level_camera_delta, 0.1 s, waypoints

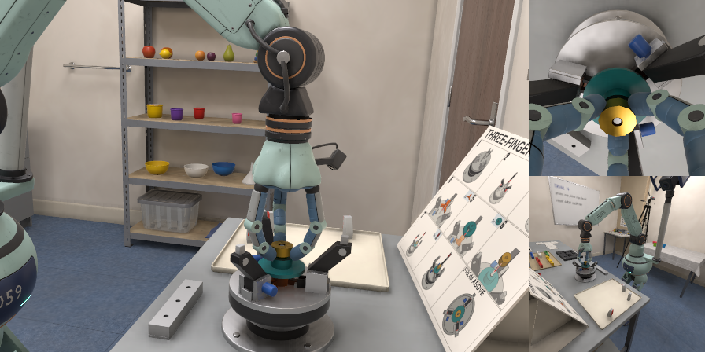R 34 249 614, 0 100 0, 8 0 -100, 22, tips 0 -19 146, 17 9 146, -16 11 146. Base. Camera 372, 1 24 97, 100 -4 0

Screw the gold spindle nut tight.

R500500500500501500486t500511495i485493492m513490492 B500500500
